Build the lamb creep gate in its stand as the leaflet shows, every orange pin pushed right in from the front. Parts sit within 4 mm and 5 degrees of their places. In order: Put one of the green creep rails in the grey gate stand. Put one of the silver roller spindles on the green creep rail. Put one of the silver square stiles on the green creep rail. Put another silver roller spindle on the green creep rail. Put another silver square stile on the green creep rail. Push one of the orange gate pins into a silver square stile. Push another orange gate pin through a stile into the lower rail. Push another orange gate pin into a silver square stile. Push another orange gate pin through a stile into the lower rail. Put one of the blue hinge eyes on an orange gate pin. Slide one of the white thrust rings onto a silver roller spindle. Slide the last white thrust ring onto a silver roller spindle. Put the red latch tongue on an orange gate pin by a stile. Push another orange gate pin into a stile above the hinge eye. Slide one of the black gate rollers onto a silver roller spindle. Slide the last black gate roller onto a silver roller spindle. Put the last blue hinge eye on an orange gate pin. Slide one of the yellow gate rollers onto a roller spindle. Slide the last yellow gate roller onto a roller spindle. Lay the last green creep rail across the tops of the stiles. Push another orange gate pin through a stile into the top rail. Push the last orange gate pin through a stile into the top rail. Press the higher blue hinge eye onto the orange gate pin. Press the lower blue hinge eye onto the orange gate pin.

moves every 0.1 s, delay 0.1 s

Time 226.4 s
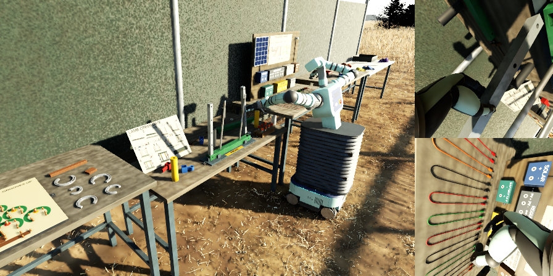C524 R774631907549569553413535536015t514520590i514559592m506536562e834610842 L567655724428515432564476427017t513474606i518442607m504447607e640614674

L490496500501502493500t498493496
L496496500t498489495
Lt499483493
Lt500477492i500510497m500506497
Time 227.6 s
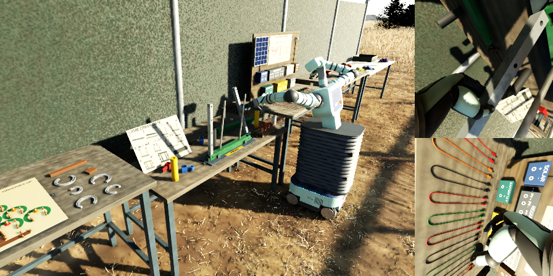C524 R774631907549569553413535536015t514520590i514559592m506536562e834610842 L563655724429522433560471426017t512473604i518442607m505446607e640613674

L502502499494505498500
L502507498489509497500
L502508498492507498500
L501506499497503499500
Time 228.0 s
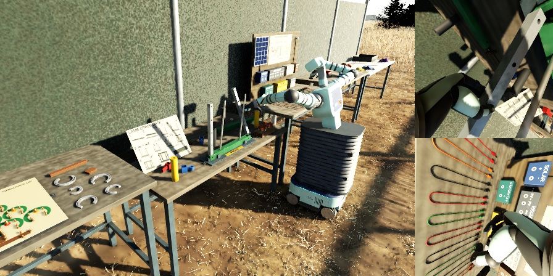C524 R774631907549569553413535536015t514520590i514559592m506536562e834610842 L563657724424517438553462424017t512473604i518442607m505446607e641613674

L498503499
L495500499
L494498500
L496497500500500501500
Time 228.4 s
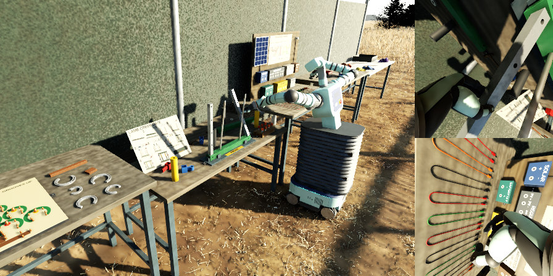C524 R774631907549569553413535536015t514520590i514559592m506536562e834610842 L561659724423517438552461424017t511473604i519442607m505446607e640614674

L503497500500500504500
L511496500500500507500
L516495500500500508500
L518496501499500509500
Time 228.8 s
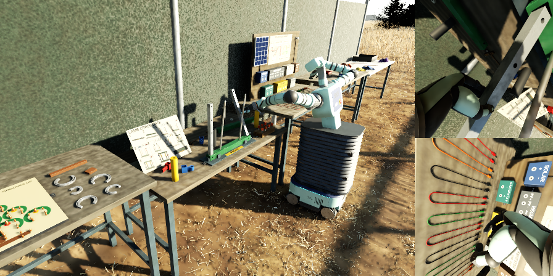C524 R774631907549569553413535536015t514520590i514559592m506536562e834610842 L563659724422512438555465424017t511473604i519442607m505445607e640613674

L517497501499500510500
L517498500500500509500
L517499500500500509500
L517498500499500509500
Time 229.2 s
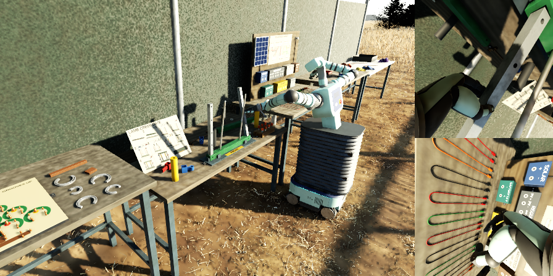C524 R774631907549569553413535536015t514520590i514559592m506536562e834610842 L570658724421501439559472424017t511473604i519442607m505445607e640614673

L516499500499500509500
L515501500500499508500
L511504500
L506504500500500501500
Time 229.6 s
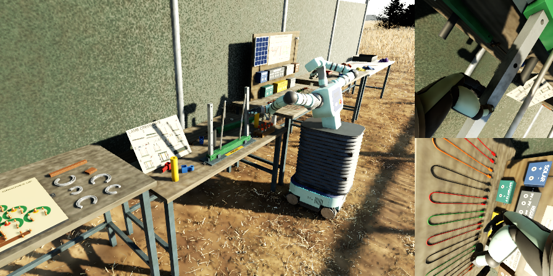C524 R774631907549569553413535536015t514520590i514559592m506536562e834610842 L576659724422491438562479424017t512473604i519442607m505446607e639617674

L503502499
hold
hold
hold
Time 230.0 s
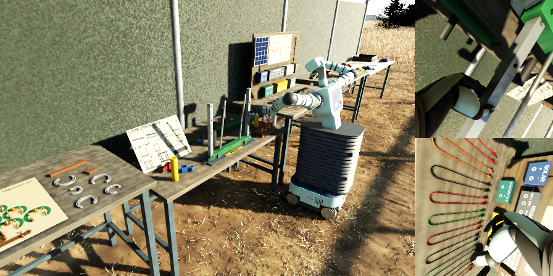C524 R774631907549569553413535536015t514520590i514559592m506536562e834610842 L577661724422491438562479424017t512473604i519442607m505446607e639618674

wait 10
L502503500
L502509500
L502510499500501501500
L502509499
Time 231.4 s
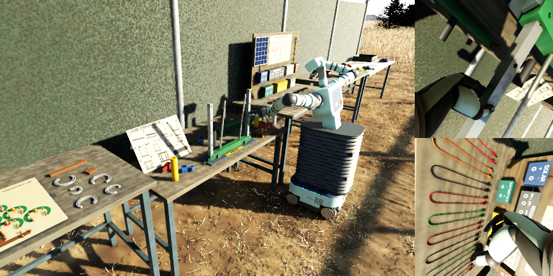C524 R774632907549569553413535536015t514520590i514559592m506536562e834610842 L577664724422491439562480424017t512473604i519441607m505446607e637620674

L502504500
L502500500
hold
hold
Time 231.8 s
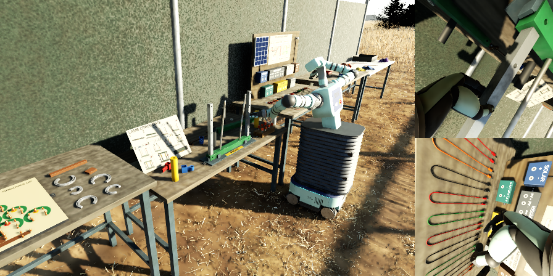C524 R774632907549569553413535536015t514520590i514559592m506536562e834610842 L578667724421490439561480424017t511473604i518442607m505446607e637622674

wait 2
Lt496513500i500488500m501487501
Lt495521499i500484500m501487500
Lt495522499i500483499m501488499
Lt497514499i500492499m500490499
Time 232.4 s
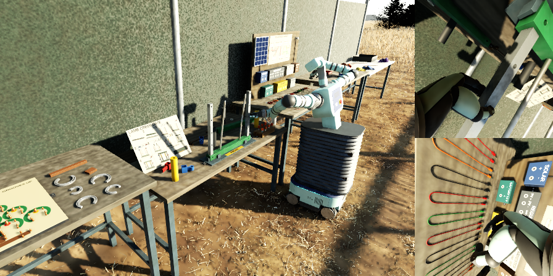C524 R774632907549569553413535535015t514520590i514559592m506536562e833610842 L578667724421490439561480424040t508485604i518430607m505435607e637622674

Lt499505500i500501499m499495499
Lt500499500i500505499m498498499
Lt500497501
Li499502499
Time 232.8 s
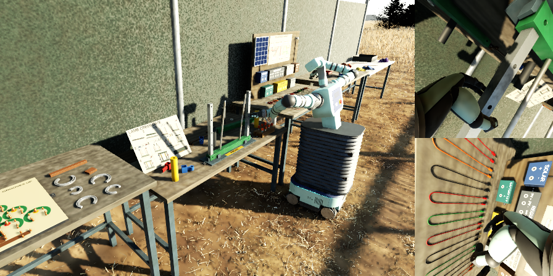C524 R774632907549569553413535535015t514520590i514559592m506536562e833610842 L578667724421490439561480424051t506493603i518429606m504430606e637622674

Lt500498501
hold
Lt500499500
hold
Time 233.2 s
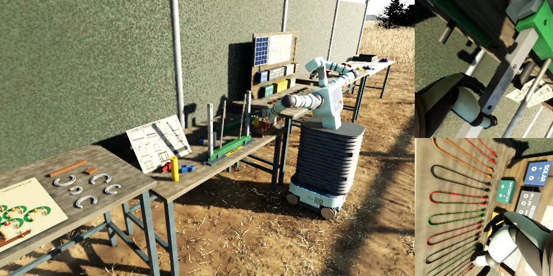C524 R774632907549569553413535535015t514520590i514559592m506536562e833610842 L578667724421490439561480424048t506491604i517430605m503430605e637622674

hold
hold
L500499499
hold
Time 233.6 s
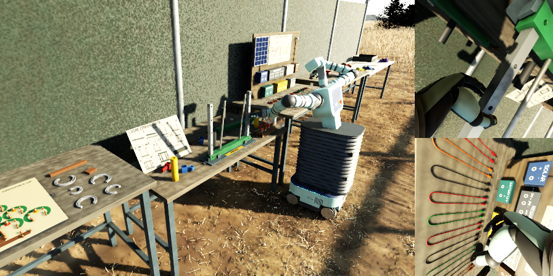C524 R774632907549569553413535535015t514520590i514559592m506536562e833610842 L578667724421490439561480424048t506490604i517430605m503430605e637622674

L500499499
hold
hold
hold
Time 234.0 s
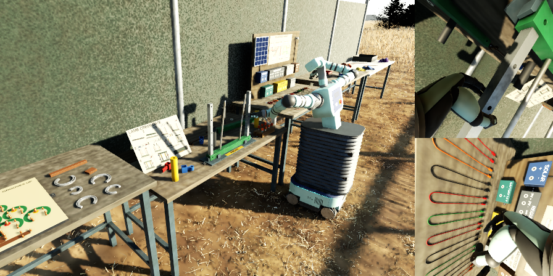C524 R774632907549569553413535535015t514520590i514559592m506536562e833610842 L577667724421490439561480424048t506490604i517430605m503430605e637622674

hold
hold
hold
hold
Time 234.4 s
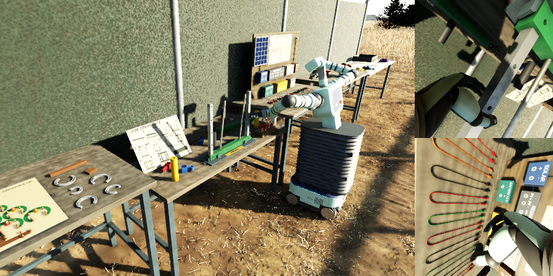C524 R774632907549569553413535535015t514520590i514559592m506536562e833610842 L577667724421490439561480424048t506490604i517430605m503430605e637622674

hold
hold
L506499504t506500500i502500500m502501500
L513500509t507497500i502501500
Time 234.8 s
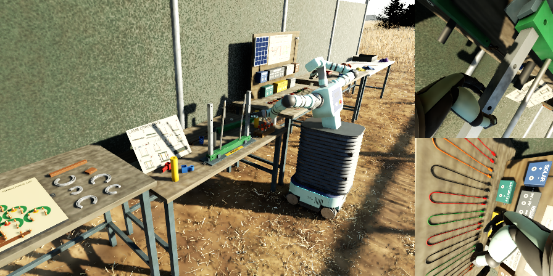C524 R774632907549569553413535536015t514520590i514559592m506536562e833610842 L578667725421490439561480424048t507490604i518430605m504430605e636623674

L519501514t505493500i502503500m501504499
L523501519500500499500t502501500i501501500m500501500
L521502528502499497500
L517503535504497495500
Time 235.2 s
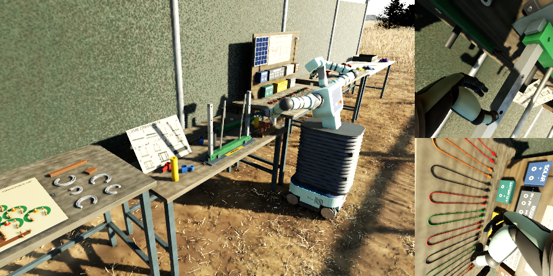C524 R774632907549569553413535536015t514520590i514559592m506536562e833610842 L587668734421493439561479424044t513488604i520432605m505432605e632632678

L514502537507496492500
L513501536509495489500e484536531
L513501531510495487500
L513501525511496486500
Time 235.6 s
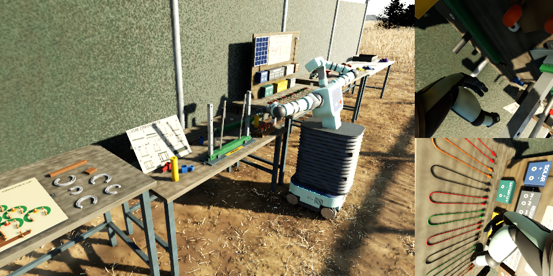C524 R774632908549569553413535535015t514520590i514559592m506536562e834610842 L593670750427514433563478426046t513490604i520432605m505431605e626649691

L513501519512497486500
L512501515513497487500
L511502511513497487500
L510503508513498487500
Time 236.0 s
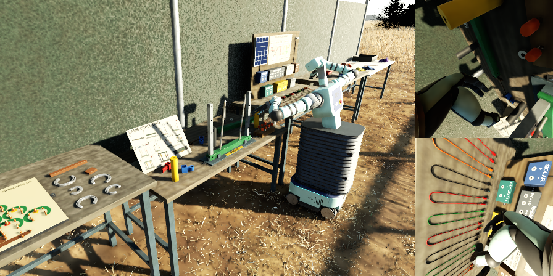C524 R774632908549569553413535535015t514520590i514559592m506536562e834610842 L599672757436541435562479425046t513490604i520432605m505431605e624655697

L510503505513500487500
L510503502512500488500
L508503500510500490500
L505501499508501493500
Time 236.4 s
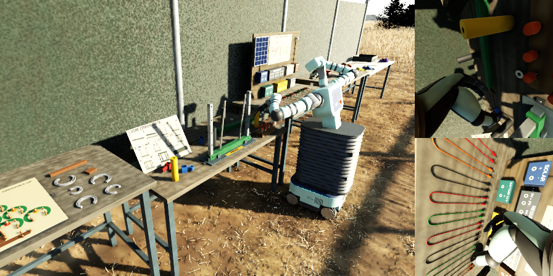C524 R774632908549569553413535536015t514520590i514559592m506536562e834610842 L603675759446563444559481421046t513490604i520432605m505431605e625654694

L502500499504500496500
L501499499
L501499499500500500500
hold
Lt500497500i500503500m500503500
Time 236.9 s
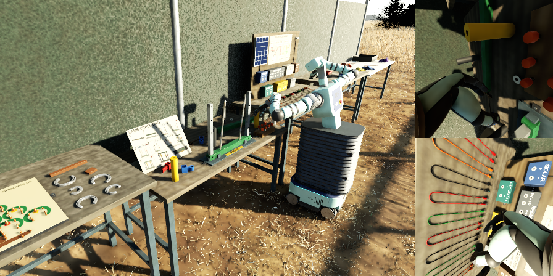C524 R774632908549569553413535535015t514520590i514559592m506536562e834610842 L604676759448567447558482421046t513490604i520432605m505431605e626654693

L502500498503501497500t500495500i500505500m500505500
L504502497506501494500t500495500i500505500m500505500
L506504495510502490500t500496500i500504500m500504500
L507505493512503487500t501492499i500504500m500504499
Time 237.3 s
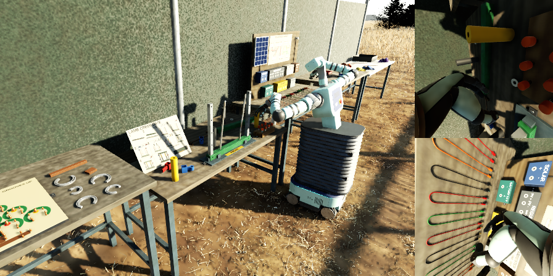C524 R774632908549569553413535535015t514520590i514559592m506536562e834610842 L605678758454576454555483418036t513485604i520437605m505437605e628653687

L507506491513504487500t500499500i500501500m500501500e518509474
L506507490513504487500t500494499i500504499m500504499
L505508488512505487500t499502501i500499500m501499500
L505508487512506486500
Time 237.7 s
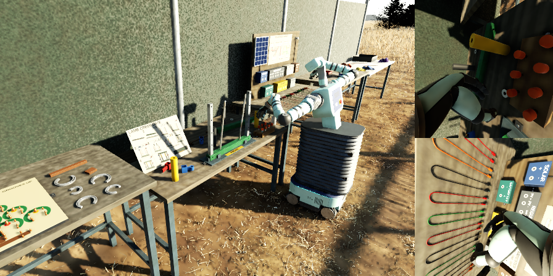C524 R774632908549569553413535535015t514520590i514559592m506536562e834610842 L608682755469591473546489412028t513481604i520440605m505440605e637658675

L505508486511506486500e526527483
L505508484511506487500t500501500
L504508483511507487500
L503508484510508487500
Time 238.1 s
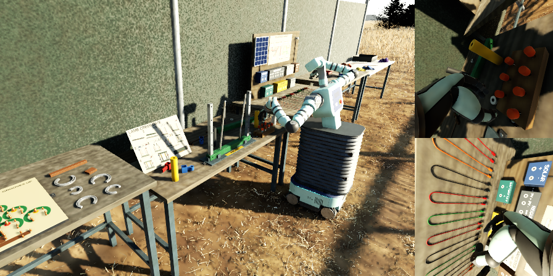C524 R774632907549569553413535535015t514520590i514559592m506536562e834610842 L611686749488599492535496406033t512483605i520438605m506438605e649670668

L503507487507506489500
L502505490505504492500
L502502495
L501500498500501499500
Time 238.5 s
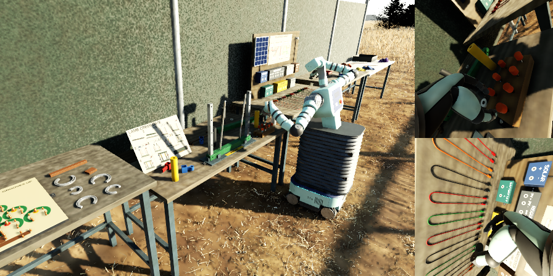C524 R774632907549569553413535535015t514520590i514559592m506536562e833610843 L612689745500600501528501404033t512484604i520438605m506438605e654673666

hold
hold
L501509500e503511504
L501519500
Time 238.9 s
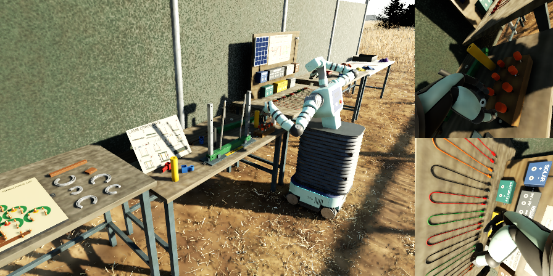C524 R774632907549569553413535535015t514520590i514559592m506536562e833610843 L612691745500600500527500404033t512484604i520438605m506438605e655675667

L501520500
L501517499
L501513499
L500508500
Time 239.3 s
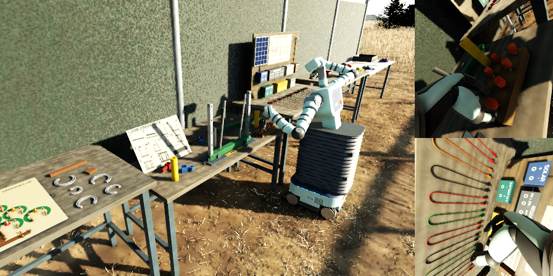C524 R774632907549569553413535535015t514520590i514559592m506536562e833610843 L612699745500600500527500404033t512484604i520438605m506438605e658680668

L500503500
L501500499
hold
hold
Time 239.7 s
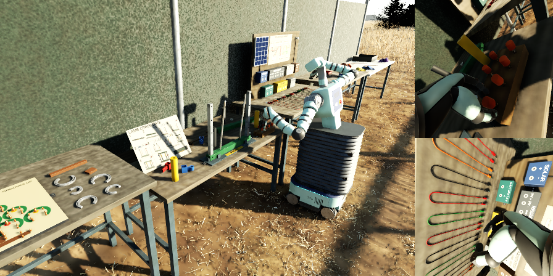C524 R774632907549569553413535535015t514520590i514559592m506536562e833610843 L612700745500600500528500404033t512483604i520438605m506438605e659681668

Lt500497500i500502500m500502500
Lt500495500i500505500m500504500
Lt500495500m500504500
Lt500495500i500505500m500504500
Lt500496500i500505500m500504500
Lt500496500i500505500m500504500
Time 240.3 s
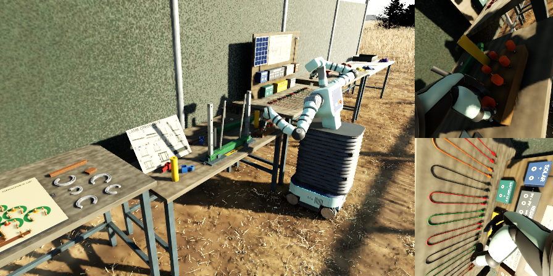C524 R774632907549569553413535535015t514520590i514559592m506536562e833610843 L612700745500600500528500404022t513478605i520444605m506443605e659681668

Lt500496500i500505500m500504500
Lt500496500i500505500m500504500
Lt500501500i500501500m500505500
Lt500497499i500501499m499500500
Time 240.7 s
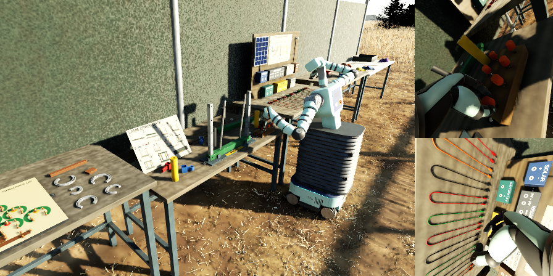C524 R774632907549569553413535535015t514520590i514559592m506536562e833610843 L612700745500600500528500404015t513475605i520448606m506447605e659681668

Lt501492498i499503499m499501499
Lt501488497i499504499m500502499
Lt501492498
Lt500492498i499505499m500504499
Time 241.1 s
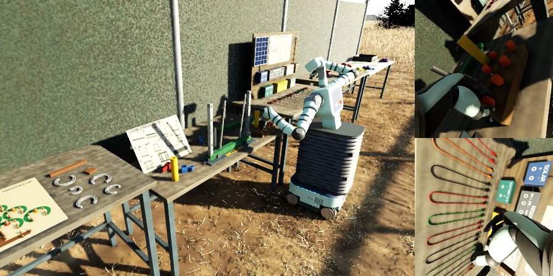C524 R774632908549569553413535535015t514520590i514559592m506536562e833610843 L612700745500600500528500404014t513474604i520448606m505446605e659681668

hold
L500497500
L500495500t501492498i500505498m500504498
L501491499
